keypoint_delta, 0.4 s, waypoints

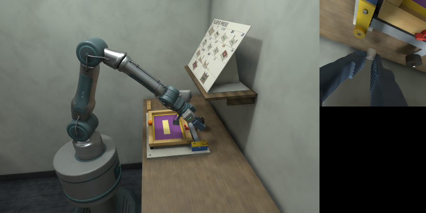R 180 558 801, 64 76 12, -19 0 98, 15. Base. Camera 1491, -3 48 88, 100 6 0

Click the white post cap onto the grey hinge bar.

R544494623487494432516494415 B500500500
